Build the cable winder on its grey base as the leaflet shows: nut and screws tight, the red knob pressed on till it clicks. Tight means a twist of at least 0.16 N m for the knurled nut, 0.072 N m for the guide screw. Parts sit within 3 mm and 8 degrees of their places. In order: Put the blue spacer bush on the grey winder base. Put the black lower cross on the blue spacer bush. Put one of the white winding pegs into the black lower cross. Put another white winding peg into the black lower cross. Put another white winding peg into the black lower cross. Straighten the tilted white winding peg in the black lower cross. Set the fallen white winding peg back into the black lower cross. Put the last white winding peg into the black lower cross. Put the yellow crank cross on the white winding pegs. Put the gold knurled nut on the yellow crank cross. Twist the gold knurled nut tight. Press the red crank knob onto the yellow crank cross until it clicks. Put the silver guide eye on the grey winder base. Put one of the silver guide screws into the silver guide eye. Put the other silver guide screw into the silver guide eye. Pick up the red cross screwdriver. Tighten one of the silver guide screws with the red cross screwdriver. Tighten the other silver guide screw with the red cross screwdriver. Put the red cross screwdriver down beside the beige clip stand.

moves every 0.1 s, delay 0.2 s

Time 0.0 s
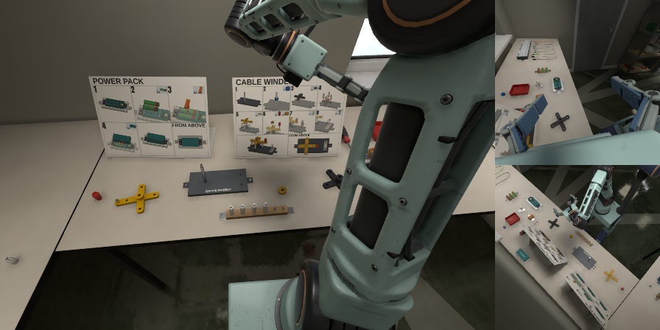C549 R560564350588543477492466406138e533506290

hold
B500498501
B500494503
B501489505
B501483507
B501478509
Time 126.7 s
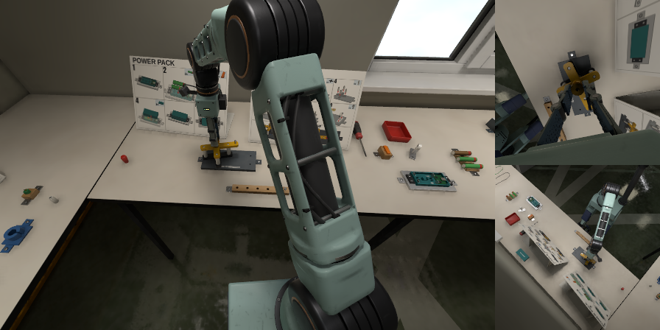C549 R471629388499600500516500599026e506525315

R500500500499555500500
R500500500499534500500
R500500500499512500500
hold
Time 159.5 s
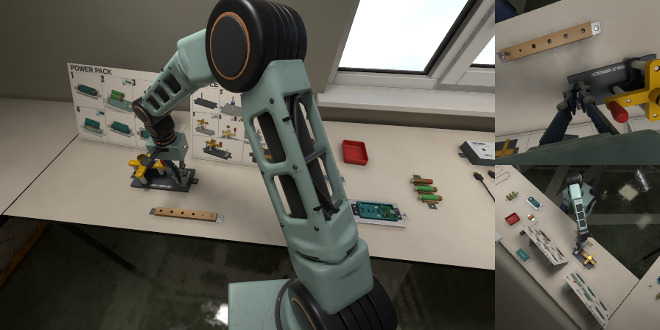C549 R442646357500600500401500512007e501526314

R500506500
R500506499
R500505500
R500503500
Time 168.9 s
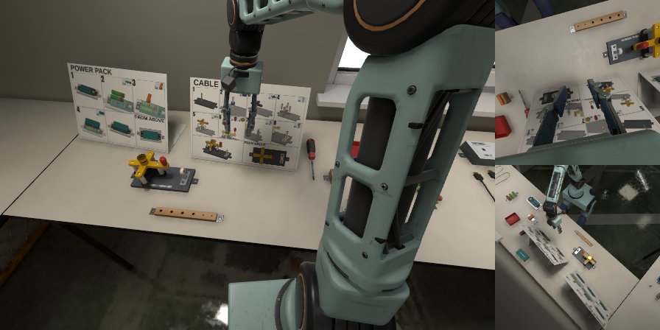C549 R495600370491599494401491512050e532509296

R551488506498500500500
R551491507498500500500
R552495508499500501500
R552498510499500501500e519506509
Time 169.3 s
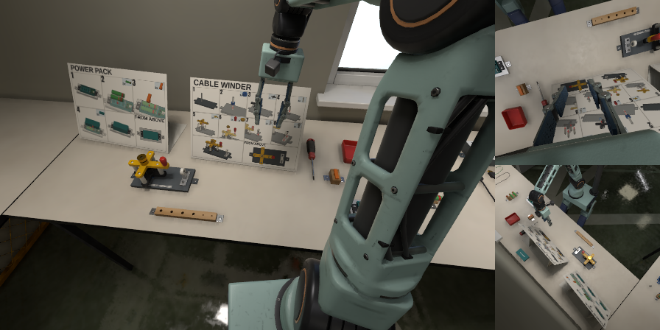C549 R518594372489599492401490512050e537507292

R552502512e521509514
R551507514498500500500
R549511516
R546516520499500500500
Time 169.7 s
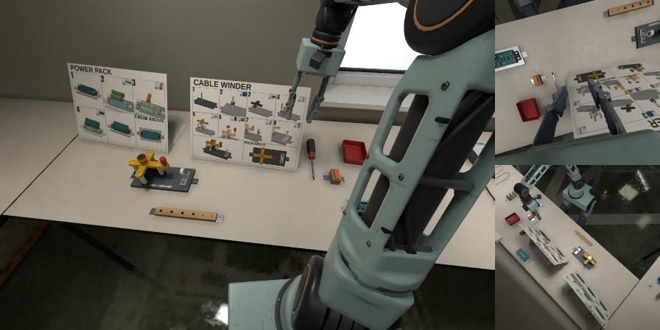C549 R541594377487599491401488512050e545510295

R542522522499500500500
R537528524499500500500
R530533526499500499500
R522538527499500499500
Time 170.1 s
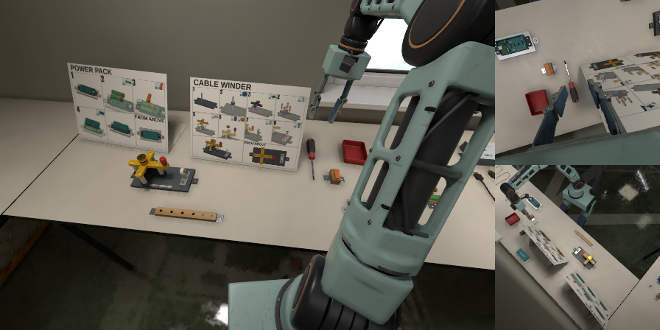C549 R560602385486598488402488512050e554518306

R513543528499500499500
R505544526499501499500
R500545523
R495541517500500499500
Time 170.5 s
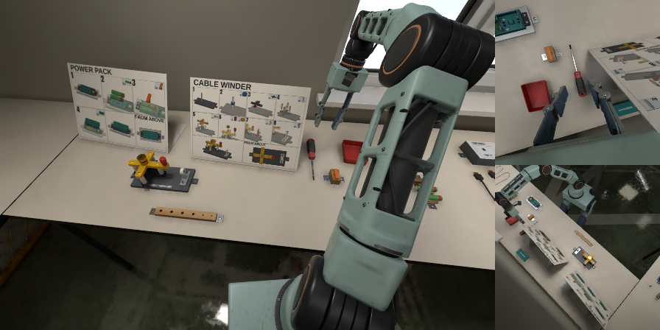C549 R569619397486598485402488513050e561533321

R493535511
R494526506
R497518502
R498510500
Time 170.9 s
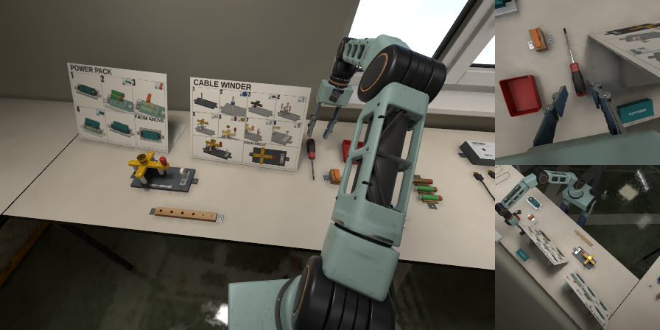C549 R568636403487598484401489513050e561545330

R498504500
R499501500500500500500
hold
hold
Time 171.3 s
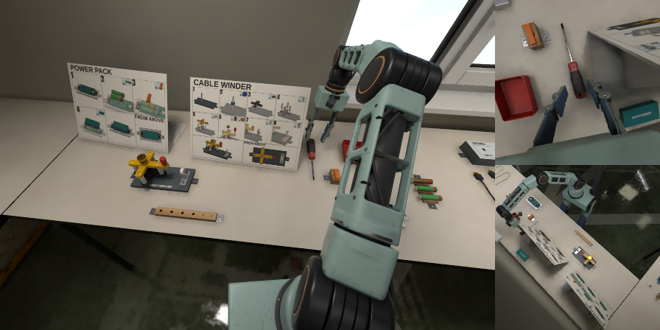C549 R567640403487598485401489513050e561547331

hold
R500507498
R499514496
R499517496
R498516497
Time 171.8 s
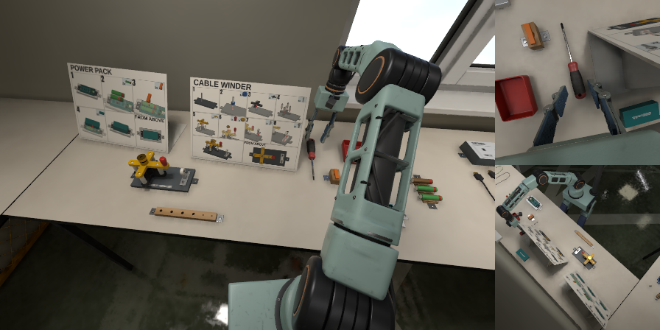C549 R567641403487598484401489513050e561547331

R498516497
R498516497
R499513498e504504501
R499509499e504503500
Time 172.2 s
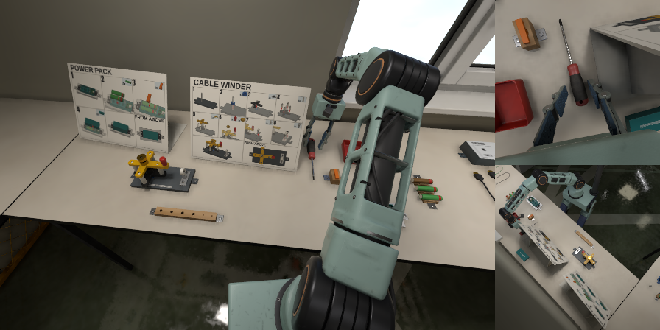C549 R566648402487598484401489513050e561548332

hold
R499501499
hold
R499501499500500500460
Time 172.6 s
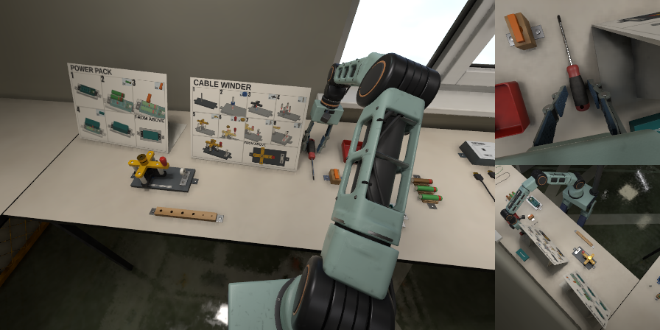C549 R566652401487598485401489513050e562549332

R499502500500500500460
R499502500499500500460
R499502500499500501460
hold
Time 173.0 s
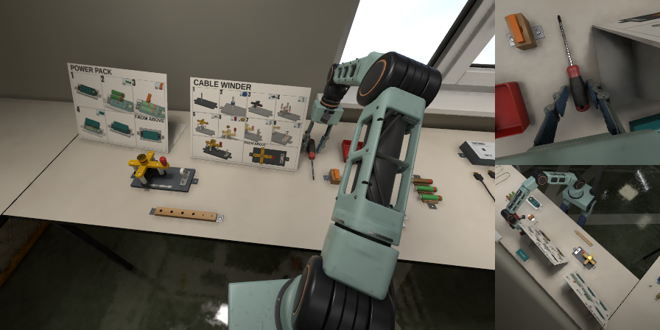C549 R566652401488598485401490513041e562548332

hold
hold
hold
R500488499
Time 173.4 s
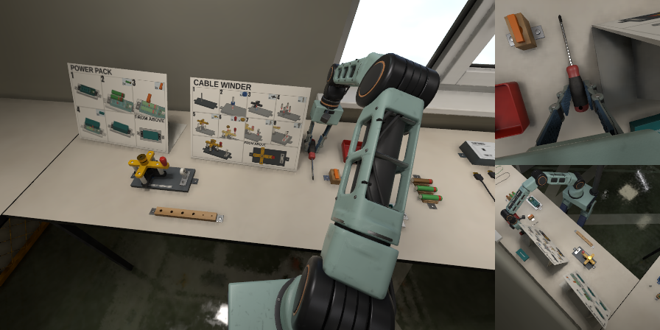C549 R566653401488598484401490513031e562549332

R501474496500499501500
R504463485500496501500
R506460473499492503500
R504463461499486504500
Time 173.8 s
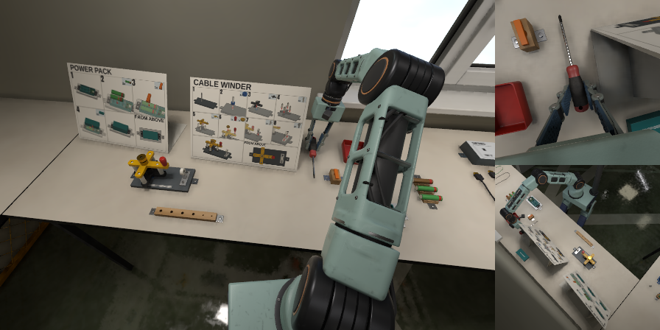C549 R566647400487598484401489512031e562546330

R498469454498480505500
R488477453498474506500
R480482453498470508500
R472486455499468508500
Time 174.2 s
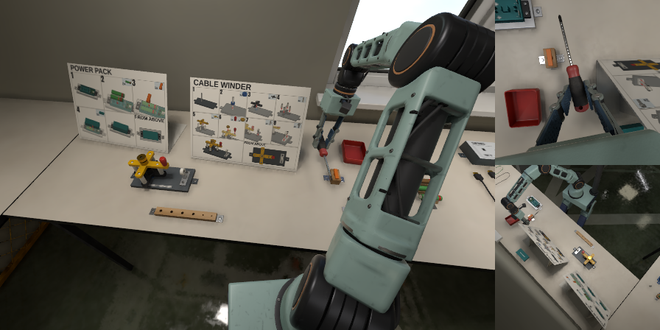C549 R567632385486597482402484493031e563531317

R465488458499466509500
R460491463499466509500e494485481
R457493466499466510500
R454495469499466511500
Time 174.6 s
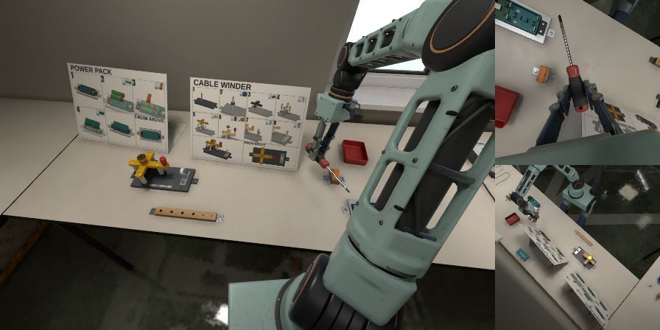C549 R555625365485596475418474448031e560519304

R452496472500467511500
R451496476500468511500
R450497477499469511500
R448498479499470511500
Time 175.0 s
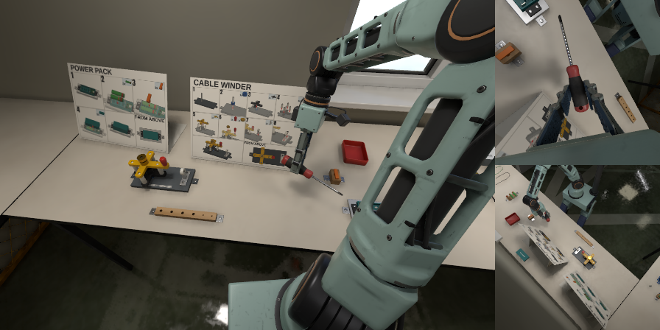C549 R535623351486594468459465416031e556514298

R447498480500470512500
R448498482500471512500e497505511
R448498483500472512500
R448499484499473512500
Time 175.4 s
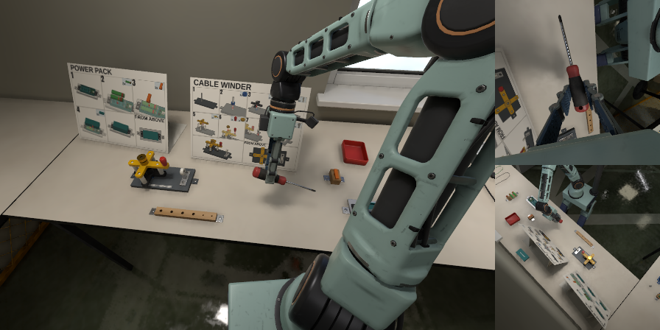C549 R512622342488591461507462408031e552514300

R447499485499473512500
R447500487500474512500
R447500487500475513500
R447500488499476513500
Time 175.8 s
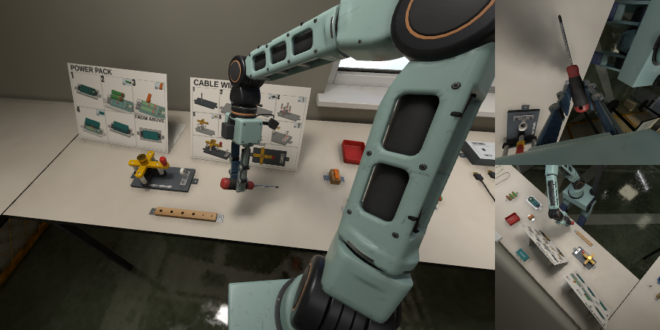C549 R489621335490589456551467421031e549518308

R446501489499475513500
R446502490500476513500
R447501489500478513500
R449502490500479512500
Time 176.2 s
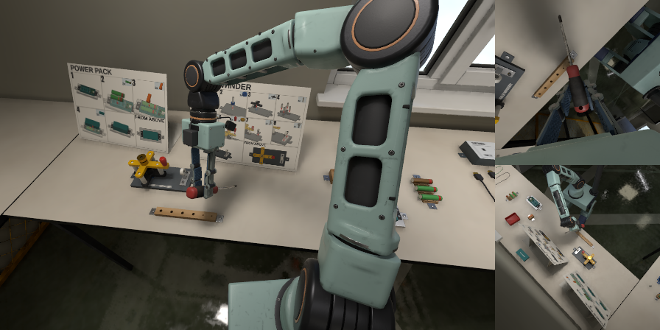C549 R465622330492587451583479448031e541527321

R451505492500480511500
R462508495500485509500
R476510499500491506500
R489512502
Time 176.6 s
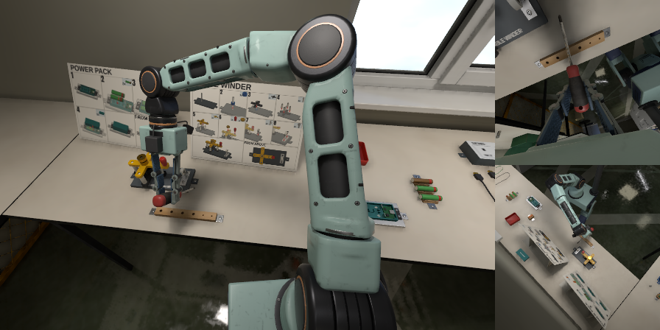C549 R443623325494585448598495480031e526538332

R497511504
R501502507503500500500
R502492510507500500500
R502487515511500499500
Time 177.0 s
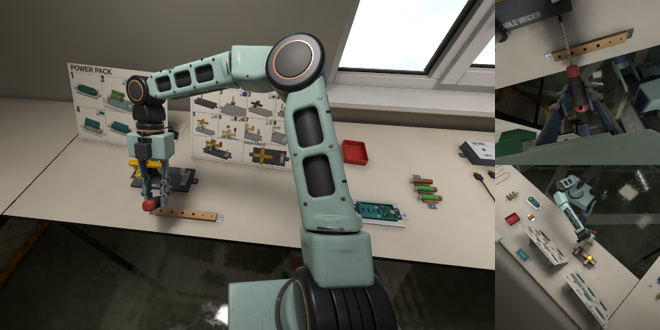C549 R436628325494585447599500488031e520544335

R502486517513500499500
R501486519514500499500
R502486519513500499500
R503488520513500498500
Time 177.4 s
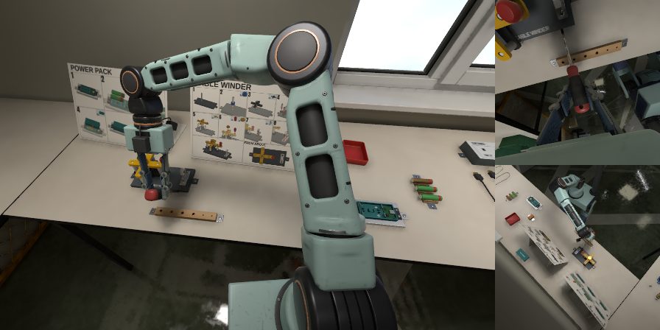C549 R437623331495591458599500488031e520538331

R503490520513501498500
R503491522514501498500
R503492522514500498500e499488489
R502494521514500498500
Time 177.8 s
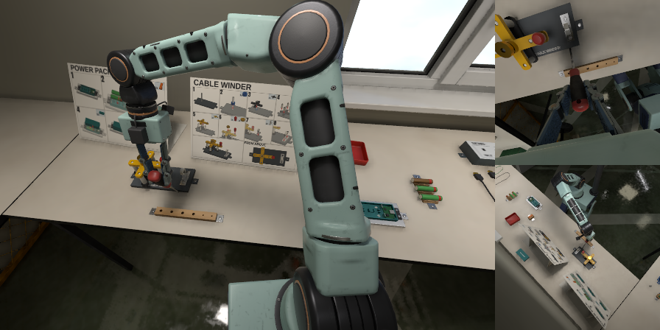C549 R438618339496597475599501488031e520531325

R502495519513500499500
R502497516511500499500
R501499511508500499500
R501504507
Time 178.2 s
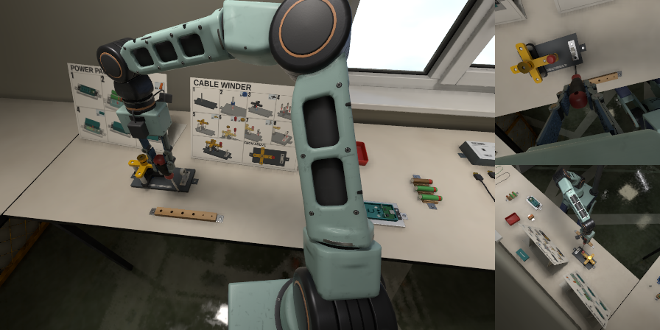C549 R439616348499600493599501488031e520527321

R500507503
R500506501502500500500
hold
hold
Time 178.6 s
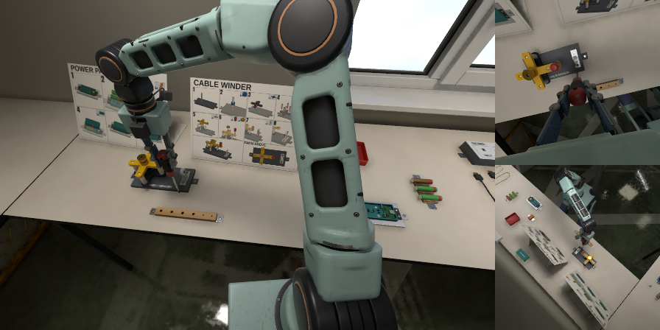C549 R439617351499600499599500488030e519526320

hold
R500493498
R500481497501499500500
R504468499500494500500
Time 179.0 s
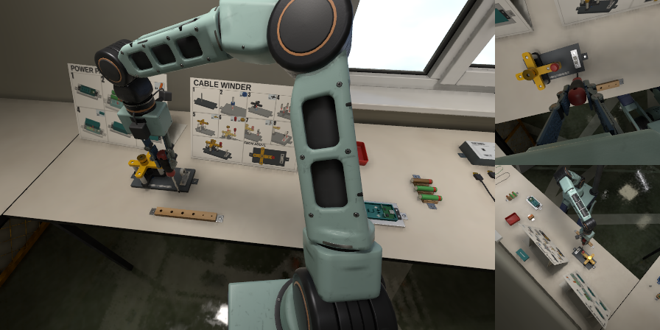C549 R439617351500600499599500488030e519526320

R507462505498488499500
R507464520498486500500
R506473534499486500500
R504486539499485500500
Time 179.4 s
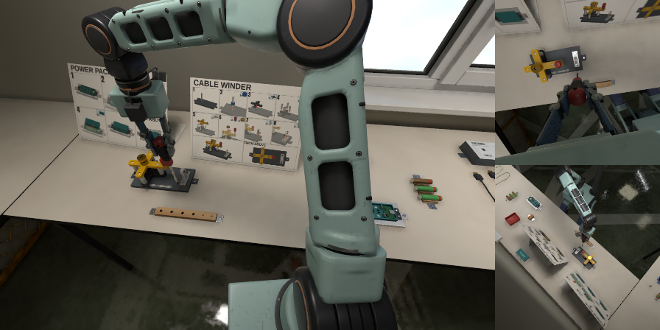C549 R441602352500600499600500500030e521523317

R502498536501485500500
R500509524502487500500
R500514510502489500500
R500515502501493500500
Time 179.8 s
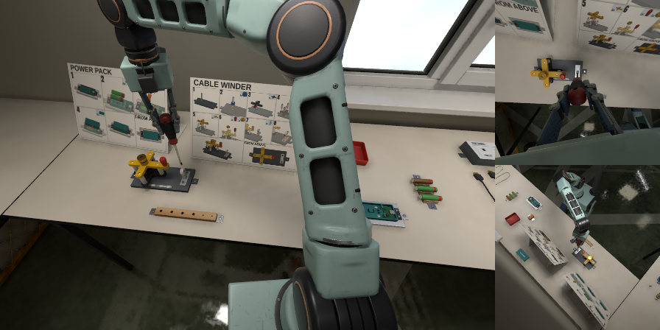C549 R443598368500600499598501522030e519529323

R500512499500496500500
R500507499
hold
R500500500
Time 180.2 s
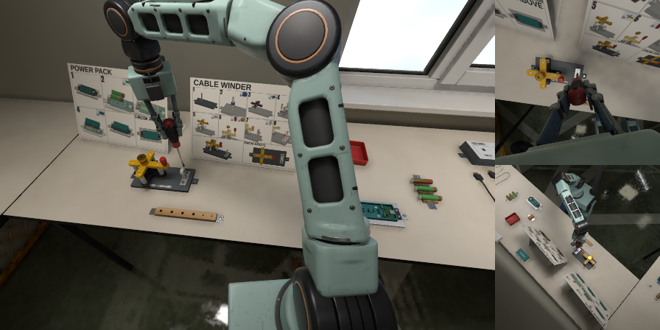C549 R443603369500600500595500531030e519531325

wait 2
R501507500
R502514500e505505505
R502514501
R501510500
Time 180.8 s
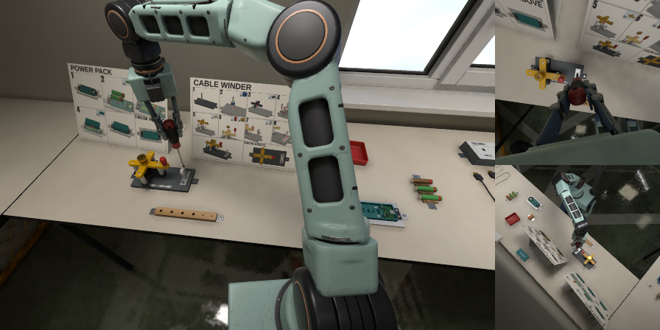C549 R443605369500600500595500531030e519532326

R501507500
R501505500
R500504500
R499505500
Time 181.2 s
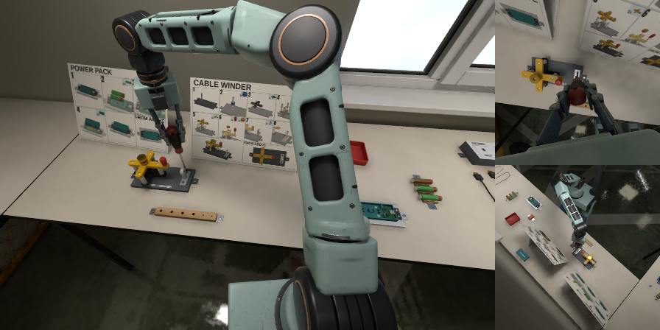C549 R443610369500600500595500531030e520533327

hold
hold
R500504500499523500500
R500504500500546500500
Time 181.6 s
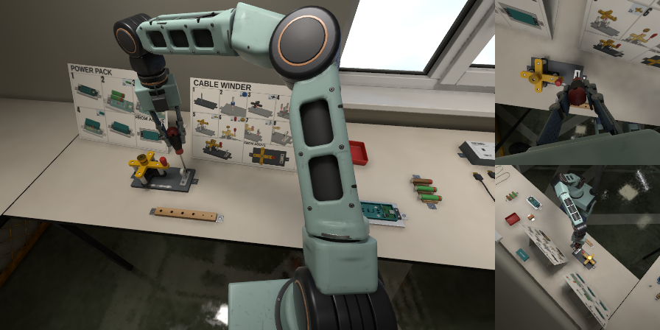C549 R443611369500600500595500531030e520534328

R499504500500554500500
R499503500500554500500
R499503500500555500500
R499503500500554500500e493493492
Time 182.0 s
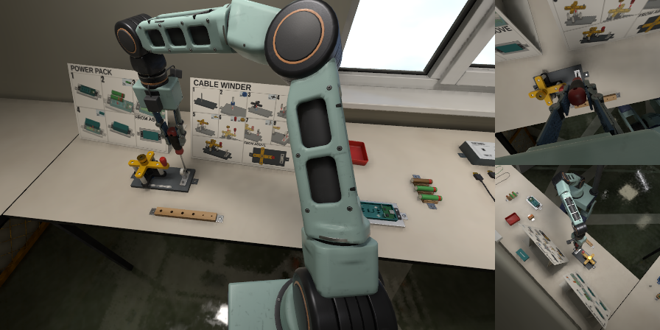C549 R443611369500600499598500478030e518531325

R499503500500554500500
R499503501500555500500
R499503501500554500500
R499503501500554500500
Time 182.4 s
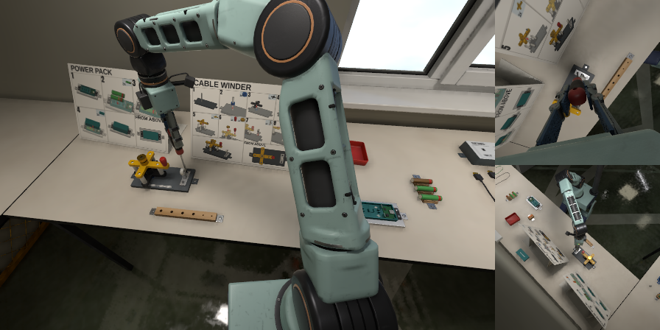C549 R443611369500600499550499413030e515527320

R500503500500554500500
R500503500500555500500
R500503500500554500500
R499503500500554499500
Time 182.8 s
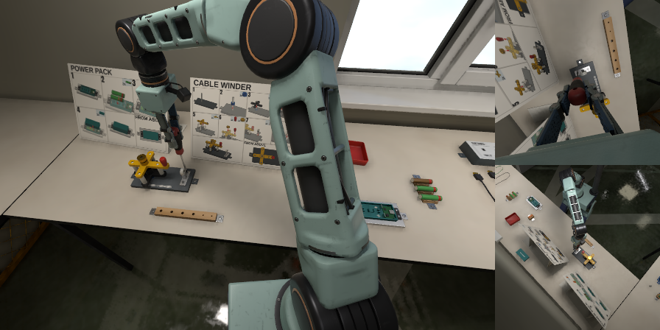C549 R444611369500600499470499404030e511524316

R499503500500555499500e493497493
R500503500500554499500
R501503500500554500500
R500503500500554500500
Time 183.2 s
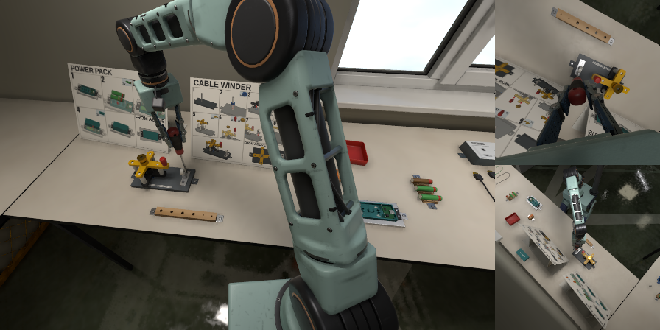C549 R444611369500600499410499456030e507522312

R500503500500555499500
R499503500500555499500
R500503500500555499500
R500503500500555499500
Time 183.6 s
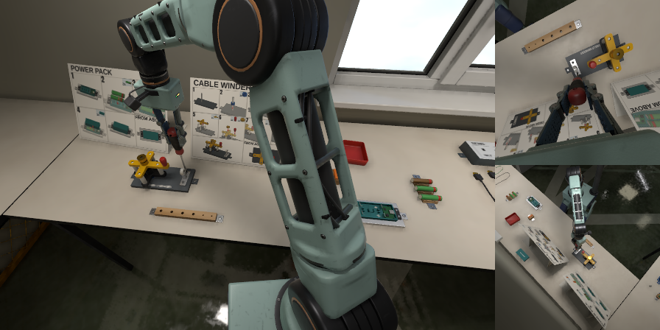C549 R444611370499600499407500536030e504521309

R500503500500555499500
R500503499500555499500
R500503499500554499500
R499503500500554499500e493500495
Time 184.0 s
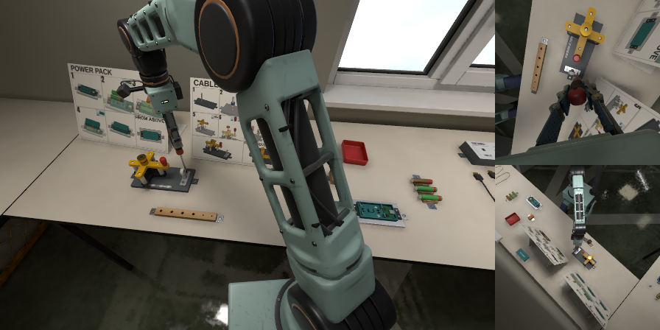C549 R444611370499600499463501593030e500520305

R499503500499555499500
R500503500499551500500
R500503499500532500500
R499503499500511499500
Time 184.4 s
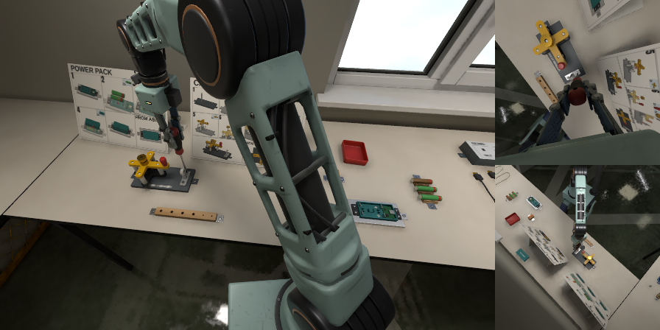C549 R444611370499600499543501590030e497520303

hold
hold
R500499500
R499496500500496500500
